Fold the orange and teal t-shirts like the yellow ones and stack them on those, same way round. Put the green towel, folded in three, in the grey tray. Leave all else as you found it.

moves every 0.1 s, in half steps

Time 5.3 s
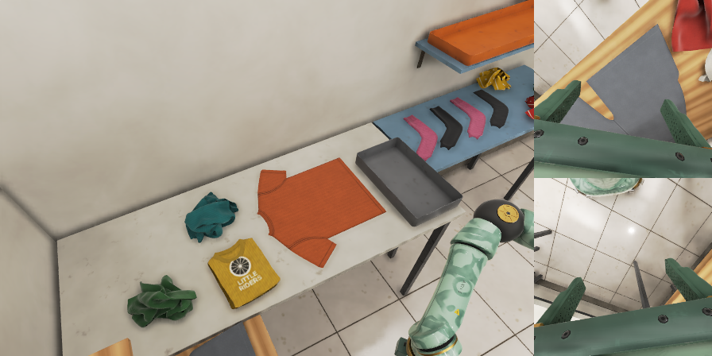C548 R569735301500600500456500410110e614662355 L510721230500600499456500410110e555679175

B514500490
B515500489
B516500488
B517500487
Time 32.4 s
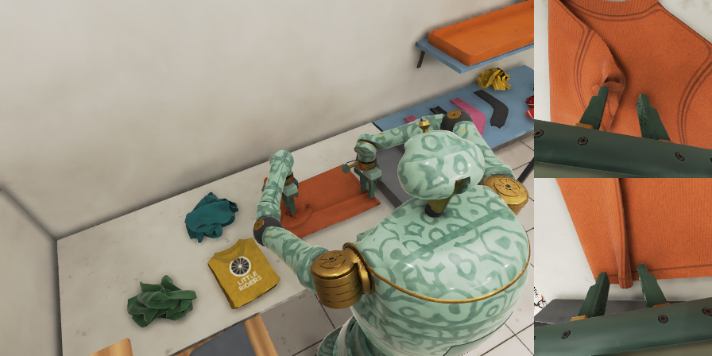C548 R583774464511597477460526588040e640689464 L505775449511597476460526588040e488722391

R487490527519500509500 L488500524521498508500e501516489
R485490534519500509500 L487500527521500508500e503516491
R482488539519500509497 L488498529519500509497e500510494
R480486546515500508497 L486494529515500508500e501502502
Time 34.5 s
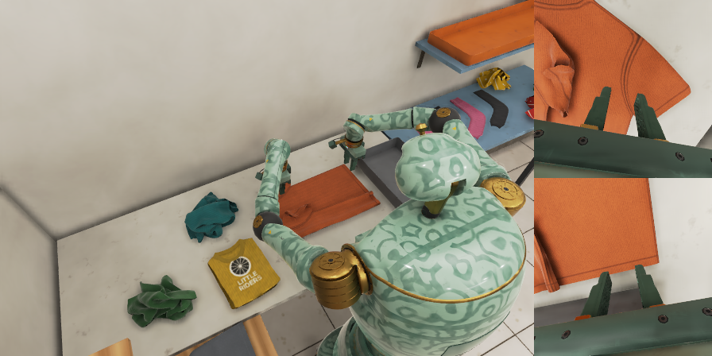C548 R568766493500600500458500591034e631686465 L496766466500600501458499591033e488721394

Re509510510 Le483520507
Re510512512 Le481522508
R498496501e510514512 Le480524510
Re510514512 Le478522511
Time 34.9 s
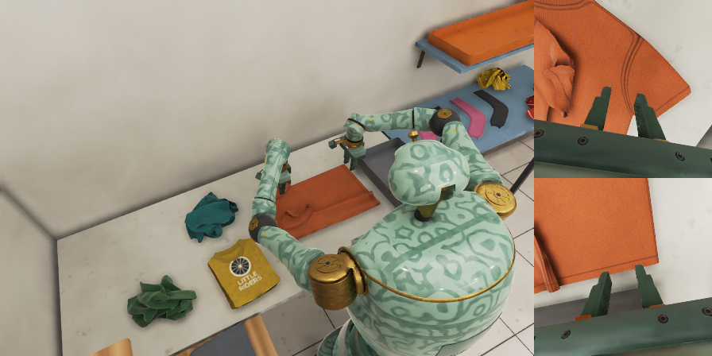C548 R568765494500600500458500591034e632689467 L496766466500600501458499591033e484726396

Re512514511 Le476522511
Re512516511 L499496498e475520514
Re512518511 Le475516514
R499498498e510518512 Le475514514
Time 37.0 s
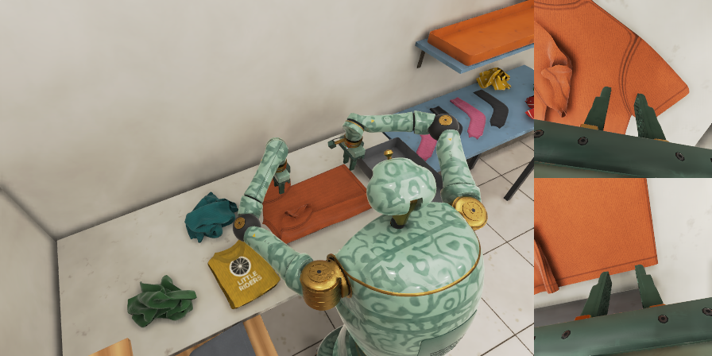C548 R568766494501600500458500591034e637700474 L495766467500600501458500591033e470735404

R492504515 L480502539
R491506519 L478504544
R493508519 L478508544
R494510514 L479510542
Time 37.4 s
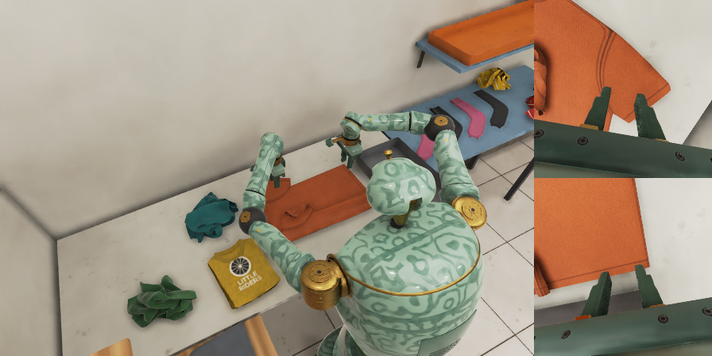C548 R566767498501600500458500591034e634701474 L490767476501600500458500591033e475734409

R493514512 L480512537
R495518510 L482516532
R496522507 L486524529
R497526505 L488530524
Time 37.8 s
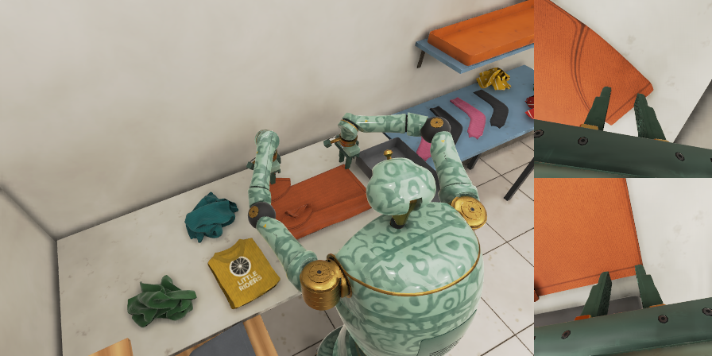C548 R565771500501600500458500591034e632704475 L487771484501600500458500591033e483734414

R497526505 L489530520
R499520502 L492524515
R500514500 L496516507
R502506499
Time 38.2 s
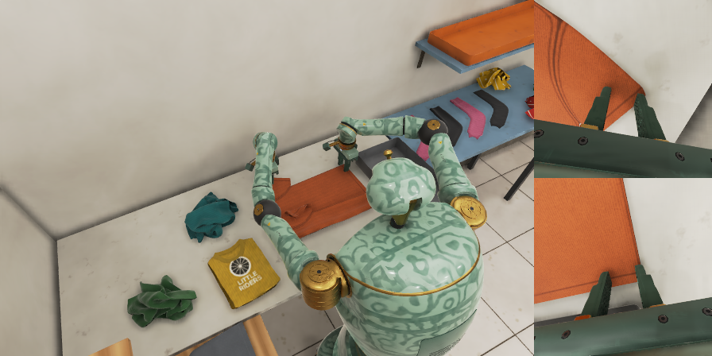C548 R564776501501600500458500591034e631707475 L485776487501600500458500591033e486734416

L500500500
hold
hold
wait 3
R501498498 L501498498
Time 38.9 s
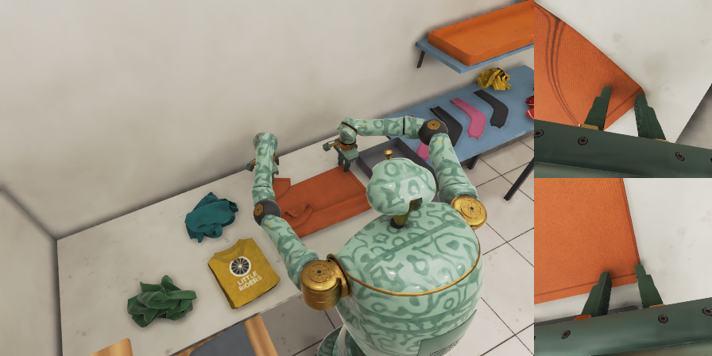C548 R564776501501600500458500591034e631707475 L485777487500600501458500591033e486734416

hold
L502498499
hold
hold
R499502498 L499502498
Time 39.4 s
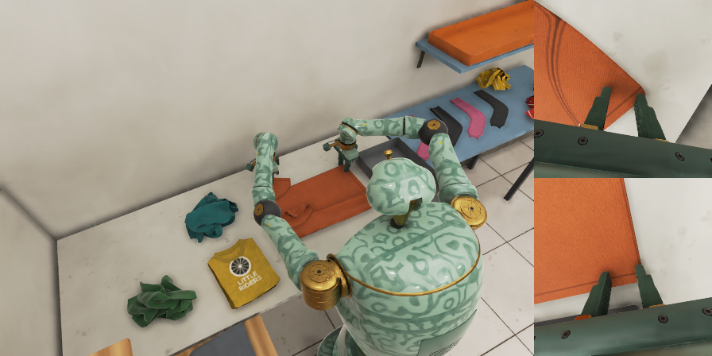C548 R565776501501600500458500591034e631707475 L485777487500600501458500591033e486734416

R499512498 L499512498
R500516500 L499516498
R502512499 L502512499
R501506498 L502508499
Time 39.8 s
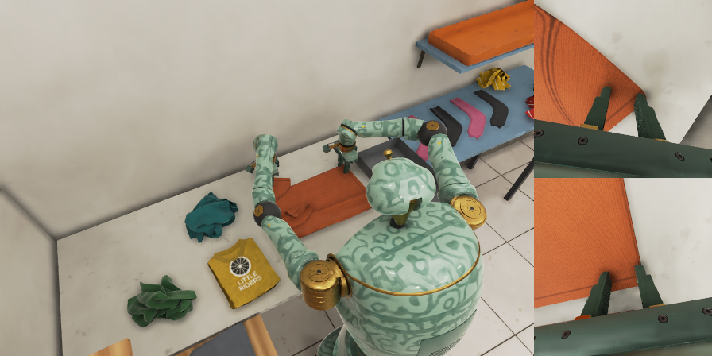C548 R564779501501600500458500591034e631708475 L485779487500600501458500591033e486736415

R501504498500500500497 L501506498
R500506500 L499506498
R500506500 L500506500
hold
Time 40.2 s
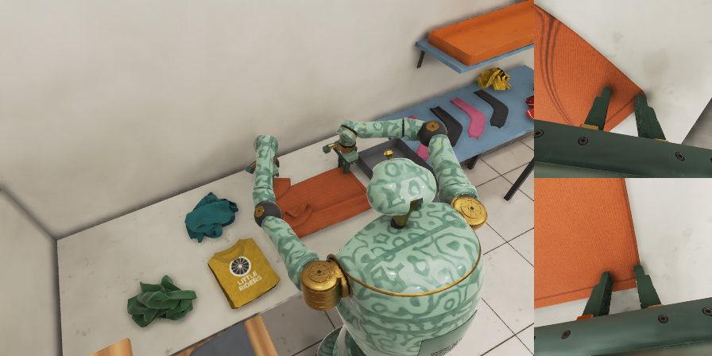C548 R565779501501600500458500591031e630709475 L485780487500600501458499591033e487736415

hold
R502504499500500500497 L501506498500500500495
R501504498
R501504498501500502497 L501506496500500500490
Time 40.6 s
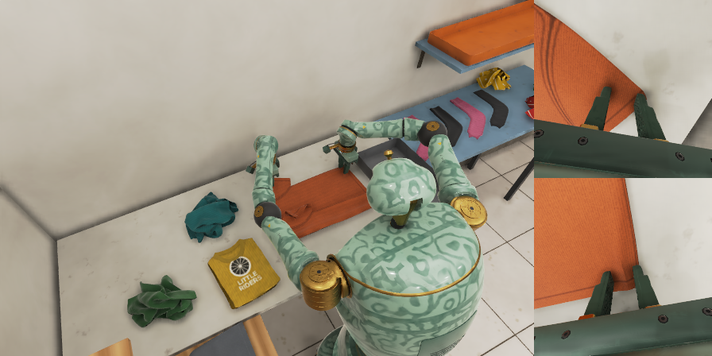C548 R565779501501600500458500591028e631709475 L485780487500600501458499591033e486736415

R503506495 L503506495498500501490
R503504495500500500495 L503506495498500501490
R503504495 L503504495
R503504497500500500496 L500504494500500500490
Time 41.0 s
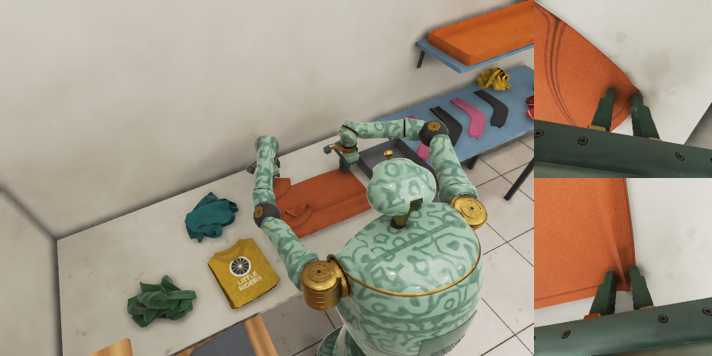C548 R565779500500600500458500591020e632708475 L486780486500600500458500591023e486737415

R503506495 L500506494
R503504495500500500496 L501506496500498500496
R503504495 L500506494
R503506495500500500497 L502506493499500498496
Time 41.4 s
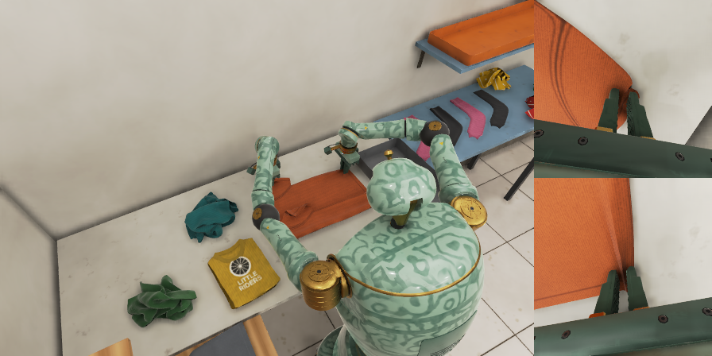C548 R565779499500600500458500591012e632708475 L486780485500600501458499591012e485738414

hold
R503504495500500500497 L503506495500500500497
R503504495 L503506495
R503506495 L502506493
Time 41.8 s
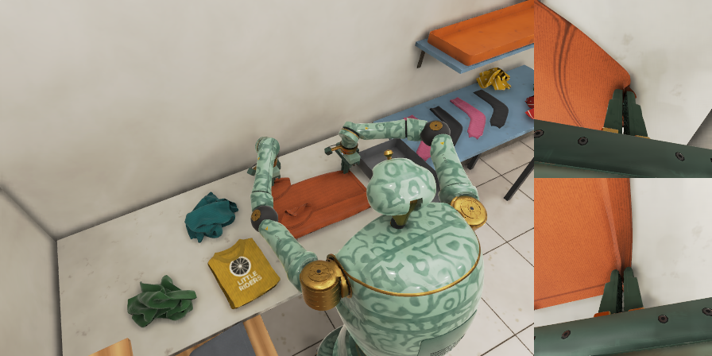C548 R566779498500600500458500591005e633708475 L486780484500600501458499591004e484739413

R503506495
R503506495 L501506496
R501504498499500498490 L501506496498500499490
R501504498
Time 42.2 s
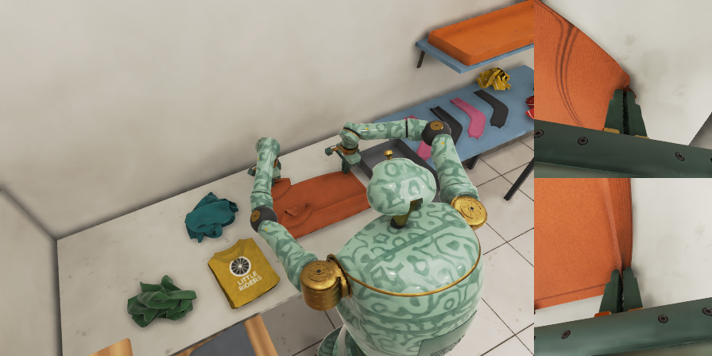C548 R566779498500600500458500591004e633708475 L487780484500600501458500591003e483739413

R501506498
hold
L499504498
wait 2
R499504498 L499500498501500502500
R501502498501500502500 L499496498
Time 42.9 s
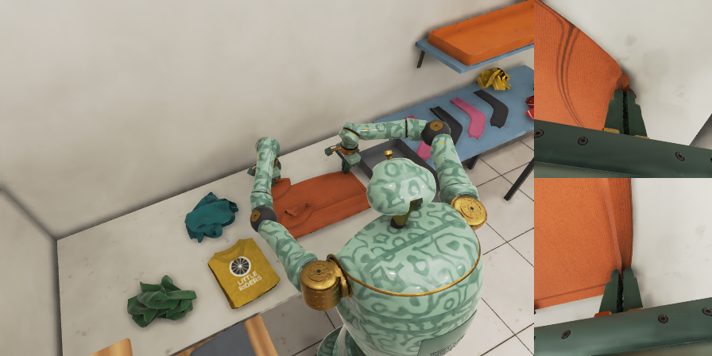C548 R566779498500600500458500591004e633708475 L487779484500600501458500591003e483739413

R501498498503500503500 L501486496502500501500
R501492498505500503500 L504474493505500503500
R503486495507500502500 L505466490507500504500
R502482493507500504500 L506462486507500504500
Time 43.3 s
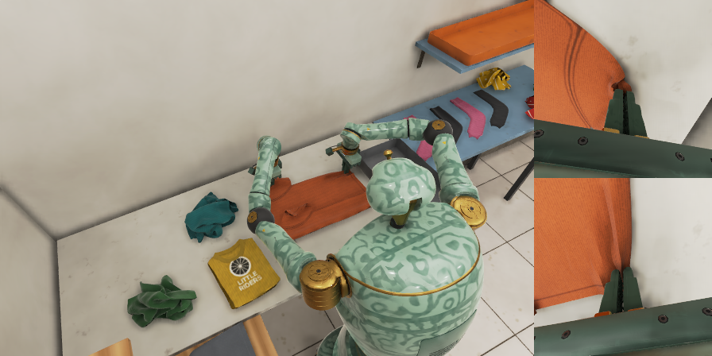C548 R566778497499600504458496591004e635707475 L487775482498600504458496591003e480739411

R502482493507500504500 L508462483507500504500
R502484493507500504500 L509464481507500502500
R504486493507500504500 L508466479507500502500
R504486493507500504500 L510468478507500504500
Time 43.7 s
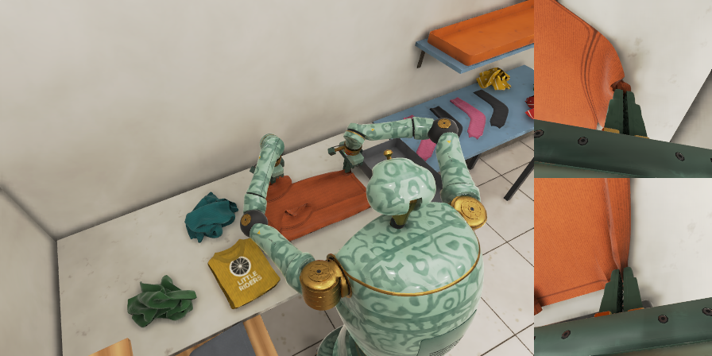C548 R567774496495599509459490590004e639705475 L489767479495599510458489590003e474737407

R503488491509500503500 L512468476507500504500
R505488490509500503500 L513470473507500504500
R505490490509500503500 L516474470507500504500
R505490488507500504500 L516478468507500504500
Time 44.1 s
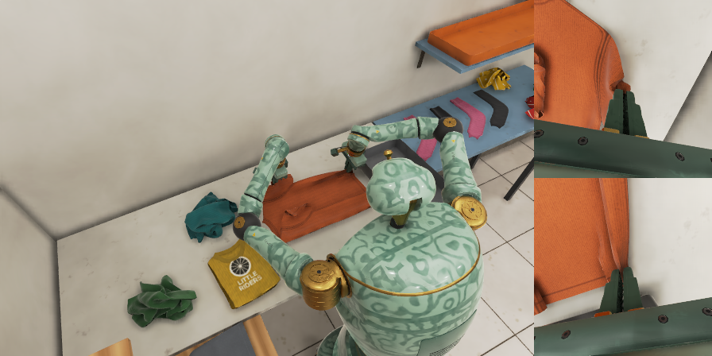C548 R568772494493598516459483589004e642704474 L492761473492598516459482589003e469734403

R505492488507500504500 L515480466507500502500
R505492488507500504500 L514484464507500502500
R505494488509500503500 L518486463509500503500
R507494488509500503500 L518486463509500503500
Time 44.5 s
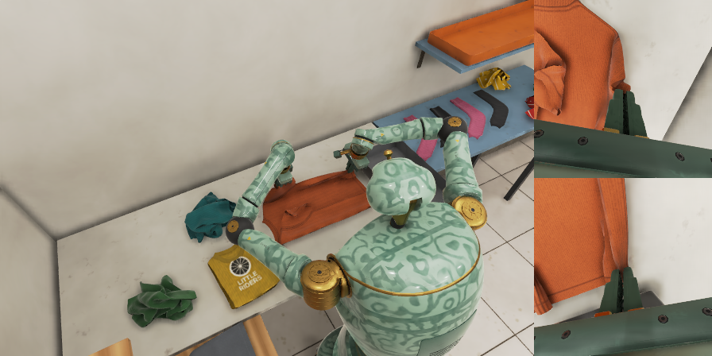C548 R569770492490597522459476588004e645703473 L495757466489597523459475588003e464732398

R507496488509500503500 L516488464507500504500e484498482
R507496488507500504500 L516492464507500504500
R504498486507500504500 L518498463507500502500
R504498486510500505500 L518502461507500504500
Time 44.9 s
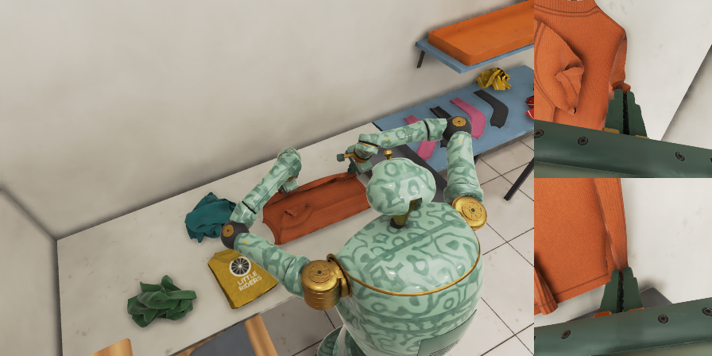C548 R570770489487595527460470587004e648702473 L499756458486595529460468586003e460732394

R507500488509500503500 L518504461507500504500
R507502488507500504500 L516506464507500504500
R507502488507500504500 L517508466507502504500
R505502488509500503500 L517508466507500504500
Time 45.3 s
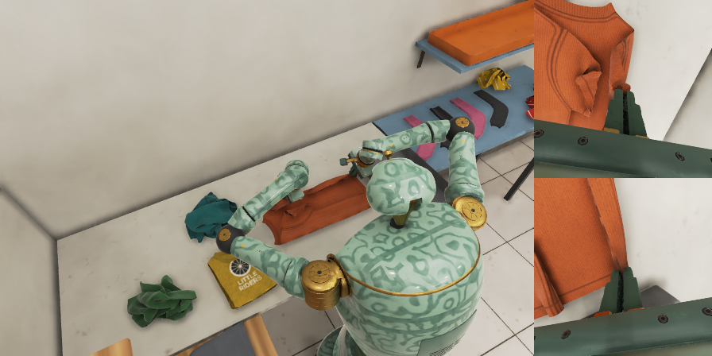C548 R571770487484593533461463584004e651703472 L502757451484592535461462584003e458731390

R505502488509500503500 L517512466507500502500
R505504488509500503500 L514514469507500504500e494514487
R505506490509500503500 L514518469507500504500
R505508490509500503500 L514522471509500503500
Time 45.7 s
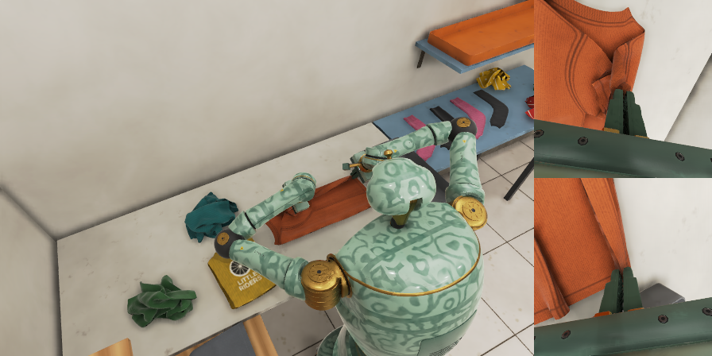C548 R572771485481590540462456582004e652703472 L506760444481590540462456581003e457733388

R505508490507500504500 L513526473507500504500
R504508493507500504500 L512526476507500504500
R504508493509500503500 L509526481507500504500
R504508493509500503500 L509528481507500504500
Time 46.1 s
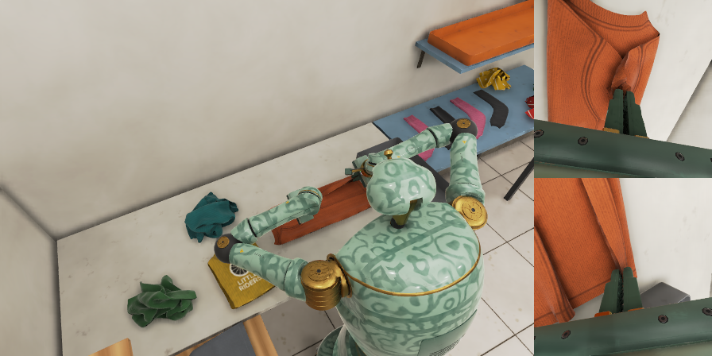C548 R573773483479587545464450579004e653704472 L508766439478586545464450578003e456737386

R502508493509500503500 L508528483507500504500
R503510495507500504500 L506526486507500504500
R501508496507500504500 L504520493507500502500
R501506498 L503512497
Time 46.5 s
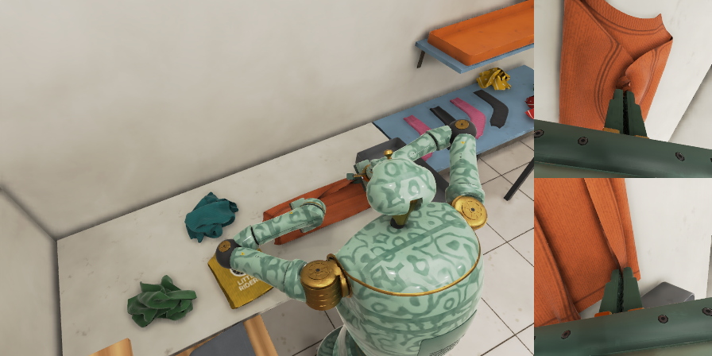C548 R573775482476583550465445576004e653706472 L509772436476583550465445576003e457742384

R501502498502500501500
hold
hold
hold
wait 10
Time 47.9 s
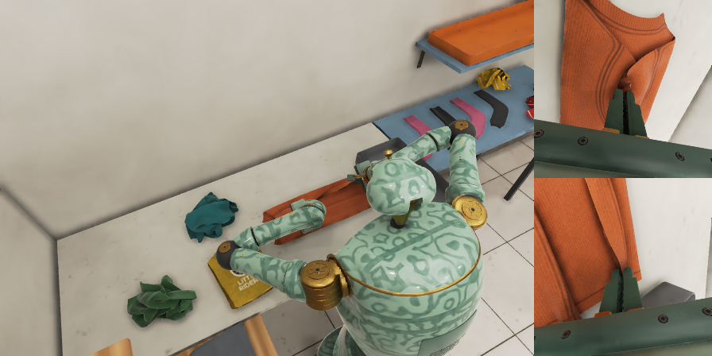C548 R573776482476583551466444575004e653706472 L509772436476583550465445575003e457743384

R500500500500500500508 L501500498500500500509
R500500500500500500510 L501500498500500500510
R501498498499500498505 L501500498498500499505
R501496496498500499506 L501498498495500497506
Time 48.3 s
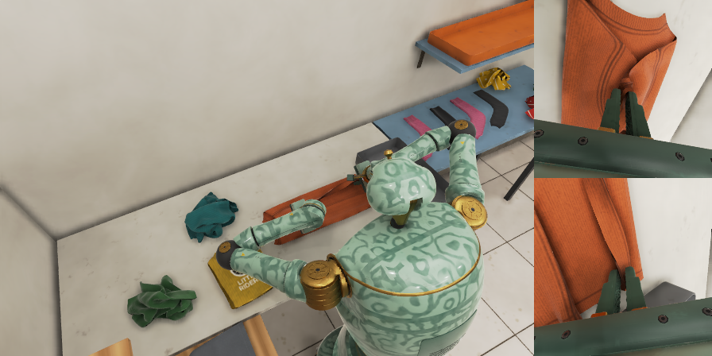C548 R574776482476583550465444575009e653706472 L510773436477584549465446576010e457743384

R503496495495500497500 L501496496493500498500
R504494493495502497512 L502496493493500496511
R503492491495500497500 L503496491493500496500
R505492488495500497507 L503494491491500497507
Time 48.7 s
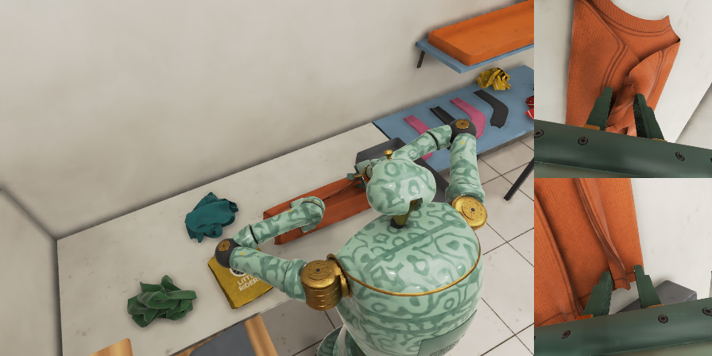C548 R574774480478585547464448577038e653705472 L510772434479587544463451579037e456741384

R505490488493500496500 L505492490488502495500e500488506
R507488488490500495503 L507490488486502494503e497488505
R508486483486500494500 L506486484483500492500
R508480479484502494500 L508480483481500491500
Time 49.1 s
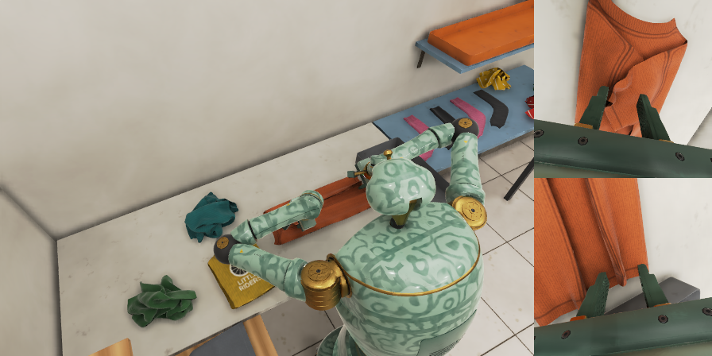C548 R576772477482590540463456582041e654703471 L511769432484593534462462584040e456737385

R510476476486504494500 L507476488481502491500
R507474475486506496500 L502474493481506491500
R500470473489508499500 L496472499481510493500
R497464470492512500500 L490470503482512495500
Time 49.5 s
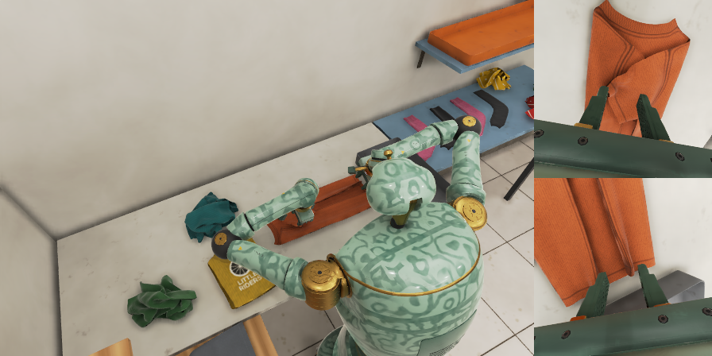C548 R577766472486593532466465587041e654700470 L511764431491597521465477591040e455731386

R492460467492512502500e486472496 L488466508484514496500
R487458464492512502500 L484464511484514496500
R485460469494510502500 L483468511487510498500
R486466473496510501500 L483472511489508499500
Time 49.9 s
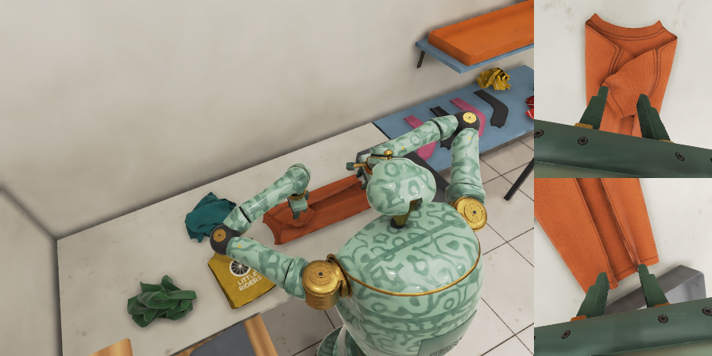C548 R574757465487595529474468591041e650695470 L508757433495599511472488595040e455725387

R490476480496506501500 L488480510493506498500
R497484488 L493488506498504499500e499484498
R498492494498502501500 L497494503
L500496500500500500500
